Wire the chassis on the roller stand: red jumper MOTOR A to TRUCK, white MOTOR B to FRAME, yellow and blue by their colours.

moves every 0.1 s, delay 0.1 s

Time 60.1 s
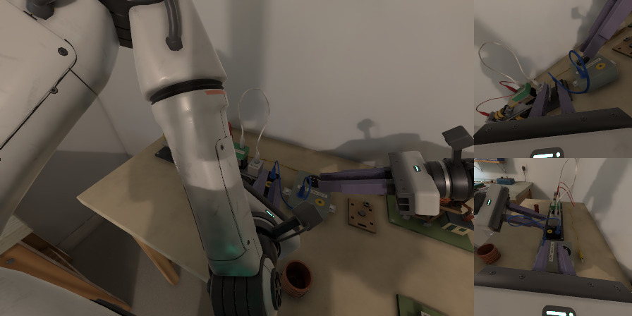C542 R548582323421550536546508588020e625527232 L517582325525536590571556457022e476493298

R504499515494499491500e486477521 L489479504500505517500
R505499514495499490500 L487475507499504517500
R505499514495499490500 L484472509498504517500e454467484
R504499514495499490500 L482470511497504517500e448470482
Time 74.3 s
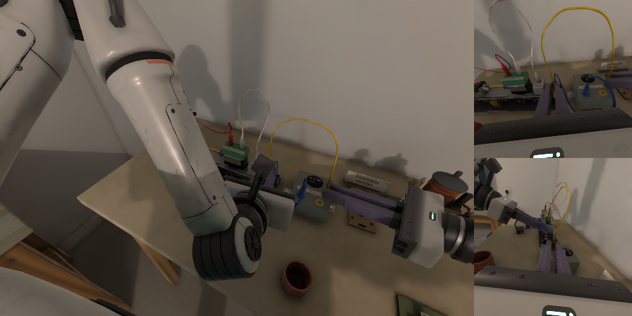C542 R547582315425521563564500577010e630552207 L519584330534544583592500462009e462497308

R500506500 L500506500e501508505
R501506500 L500506500e499511507
R500506500 L500506500e498512508
R500506500 L500506500e498512507
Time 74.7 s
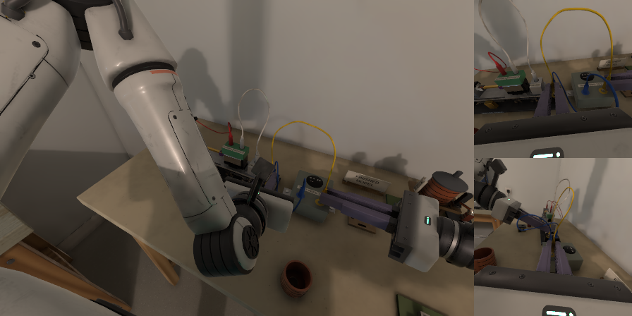C542 R547584315424521562563500577010e630554207 L520587331535544583592500461009e462501311

R500506500 L500507500
hold
hold
hold
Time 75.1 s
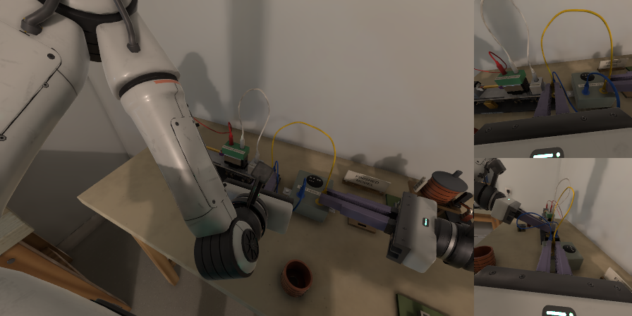C541 R547585315424520562563500577010e630555207 L520587331535542584592500461009e462502312

hold
L500506499
hold
L499505500
hold
L500504500
L501504500
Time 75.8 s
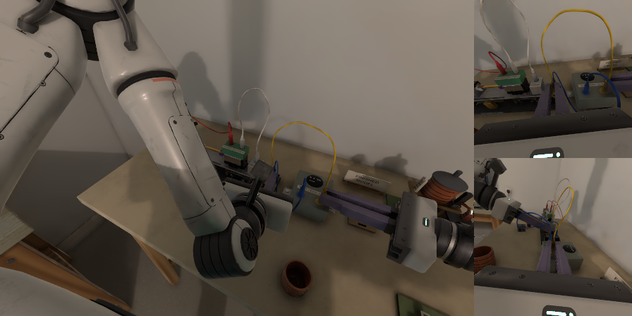C541 R547585315424520562563500577010e630555207 L520587331536543583592500461009e461502312

hold
L501505499
L502504498
L501504498
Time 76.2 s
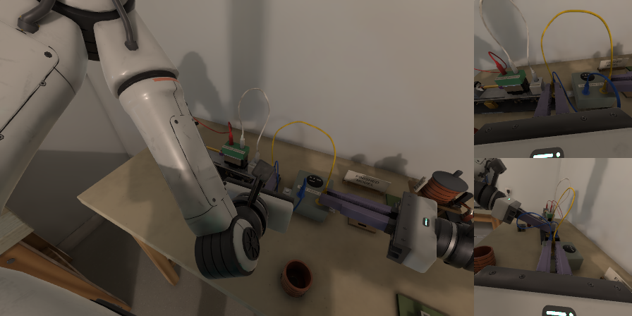C541 R547585315424520562563500577010e630555207 L520587331535544583592501461009e462502312

L500502500
L500502500
L500503500499501500500
L500504500498501500500
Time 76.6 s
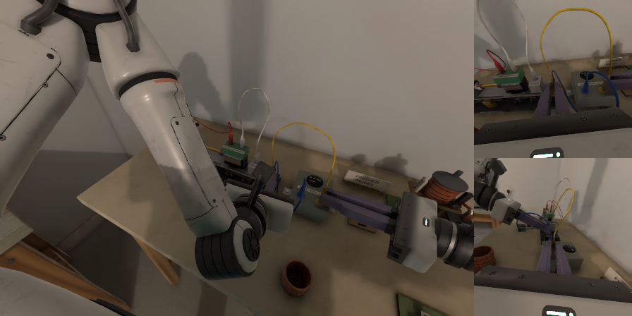C541 R547585315424520562563500577010e630555207 L520588330536544582592500460009e461503312

hold
L500503500498500501500
L500504500498500501500
hold
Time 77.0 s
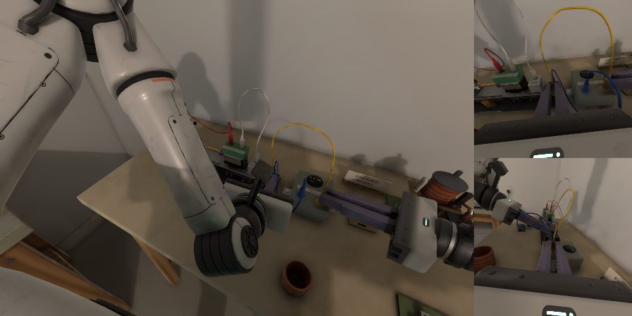C541 R547585315424520562563500577010e630555207 L520589331536545582592500460009e460503312

L500504499498501500500
L500505499
L500505499497500501500
hold
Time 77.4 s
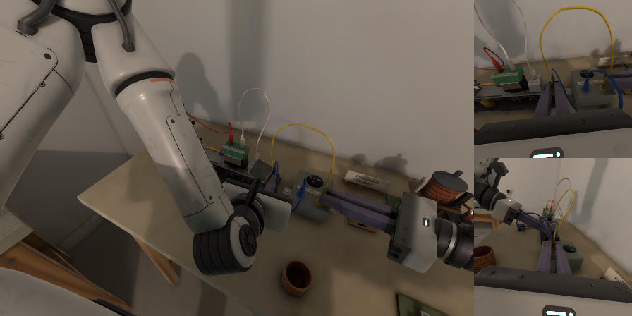C541 R547585315424520562563500577010e630555207 L520589331536546581592499460009e460503312

L500505500
L500505500498501500500
R500501501500500500500 L500501501500500500500
hold
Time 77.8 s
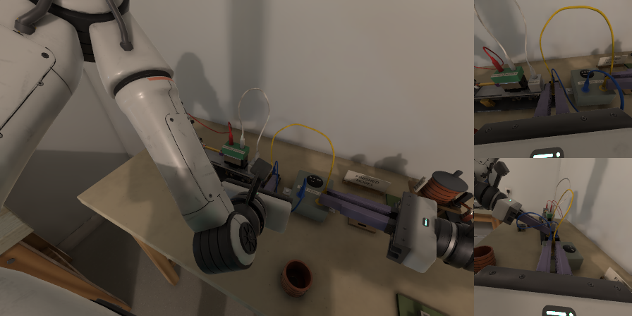C541 R547585315424520562563500577010e630555207 L520589331536546581591499459009e459503313

hold
hold
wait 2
R500505501 L500504500501500500500
R500509501 L500507500502499500500
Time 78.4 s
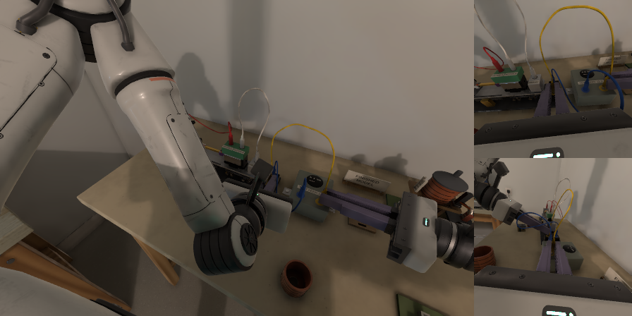C541 R547585315424520562563500577010e630555207 L520589331536546581592499460009e460503313

R500514501 L500511500501499500500
R500515501 L501515500
R500517501 L501514501
R500518501 L501516501
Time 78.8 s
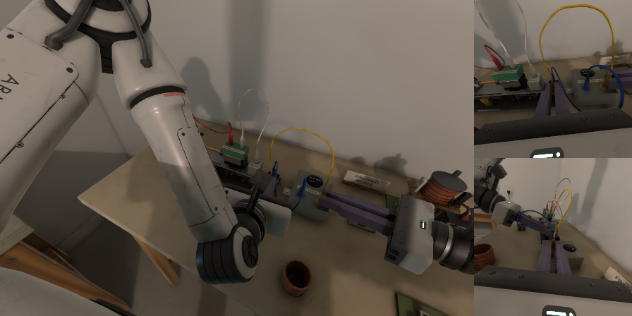C541 R547586315424517563563498577010e629558207 L520591331535541584592500461009e464507314

R500515501
L500513500
hold
hold
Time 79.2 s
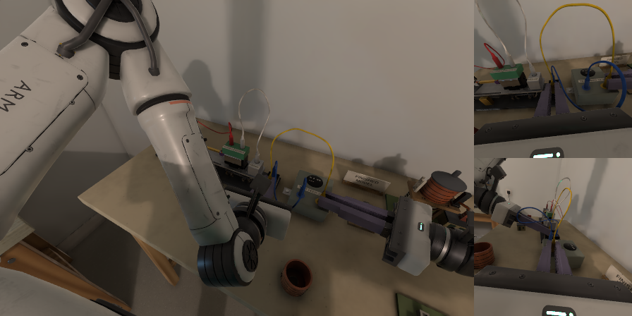C541 R547587315424517563563499577010e629558207 L520591331536540584592500461009e465508314

hold
hold
R500508501 L500509500
R500502501 L500505500
R500498501 L500501500e494491498
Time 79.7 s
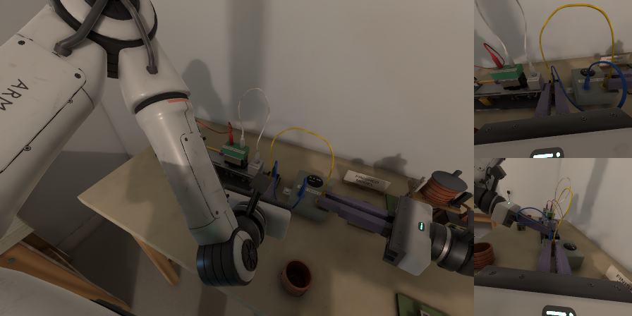C541 R547587315424518562563499577010e629558207 L520591331536541584592500461009e464508314

R500495501 L500498500
R500494500
hold
R501494500 L500497499
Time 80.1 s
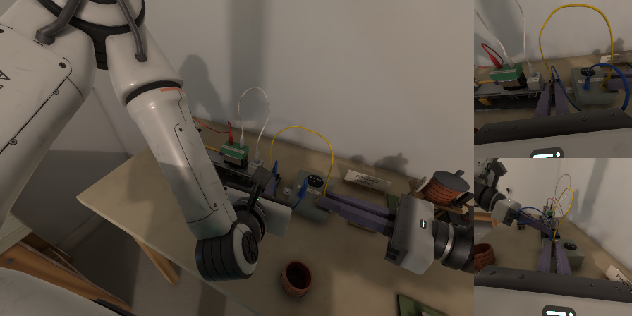C542 R546587314424521562563500577010e629555207 L520591330535545582592500461009e462505312

hold
hold
hold
R500499499500500500500 L500499499500500500500
hold
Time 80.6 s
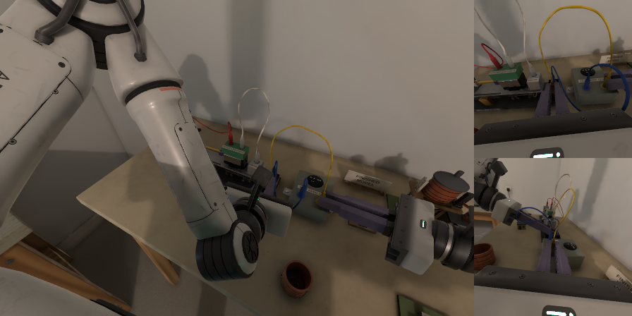C542 R546587314424522562563500578010e629555207 L520591330535545582592500461009e462505312

hold
hold
R500500499
hold
hold
hold
R500500500500500500510 L500500500500500500510
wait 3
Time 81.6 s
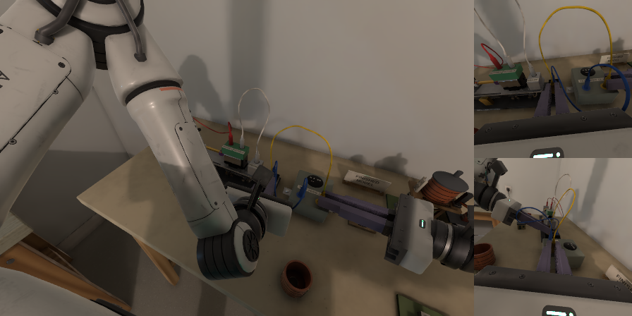C542 R546587315424521562563500577010e629555207 L520591330535545582592500461009e462505313

L500500499
hold
hold
R503498498 L498498498
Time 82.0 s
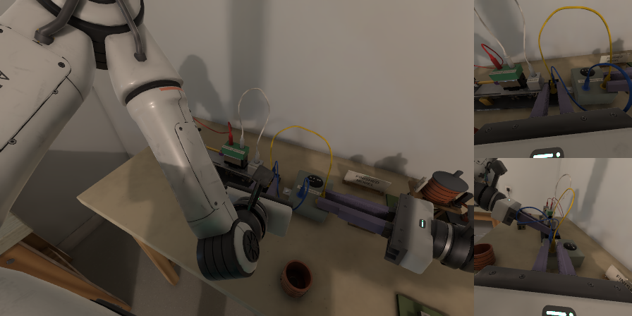C542 R546587315424521562563500577020e629555207 L520591330535545582592500461019e462505313

R506494496501500501500 L496495494501500500500
R510490493 L492492491500498500500
R513489490501500500510 L489490489498494501510
R515486488 L485487493496491501500
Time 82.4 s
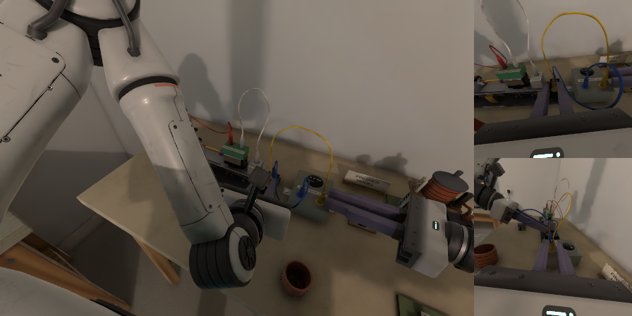C542 R551583312424520562563500577020e630553202 L517588327531546583594500465019e461503312

R516482487500500500520 L481482497494489502520
R517477488 L478476503493488502500e473478493
R518474487500500500530 L477471506493487502510
R518473487 L476467507492486501500
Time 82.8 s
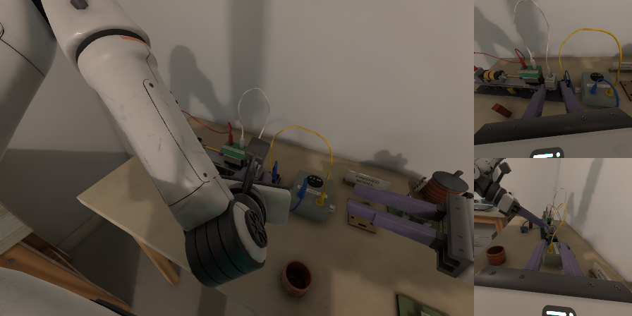C542 R558574306425520562564500577050e630546193 L507577327515555582598500482049e450495309

R517473488500500501510 L475464507492486501510
R516474490 L476463506493487501500
R515477490 L477464505493488501500e468486486
R513481491 L480468503494490500500
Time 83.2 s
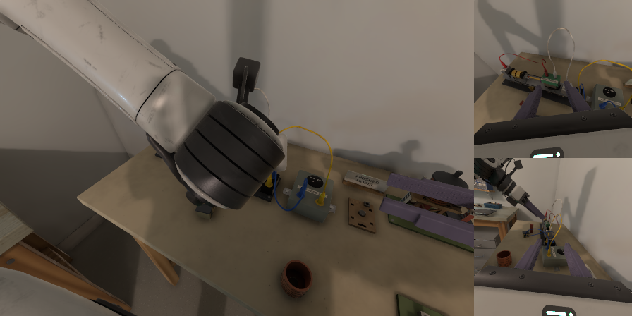C542 R565564301424520562564500577060e629542187 L498563330501564577600500499059e437490306

R510485493 L484474501495492500500
R506491497 L489484501497494500500
R503497499 L496494501499497500500
hold
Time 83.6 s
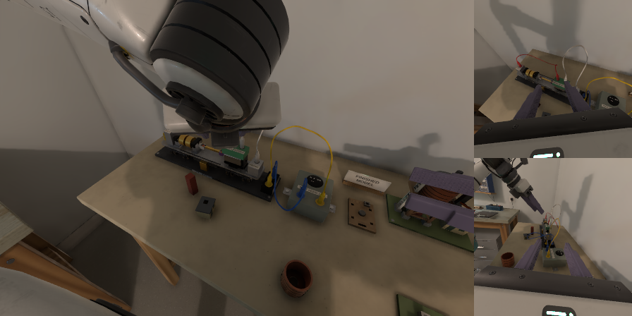C542 R568558299424520562564500577060e628539182 L492553330493569572600500510059e428486302

L500500500
hold
hold
hold
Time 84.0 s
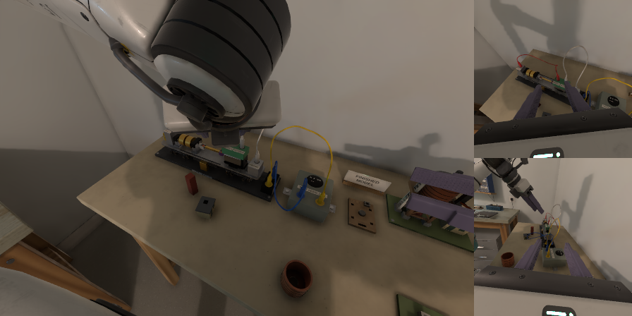C542 R569558299424520562564500577060e628539182 L492553330493569572599500510059e428486302

hold
hold
hold
hold
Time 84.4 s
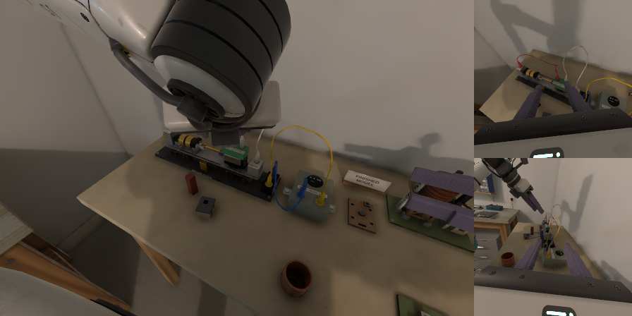C542 R569558299424520562564500577060e628539182 L492553330493569572599500510059e428486302

done
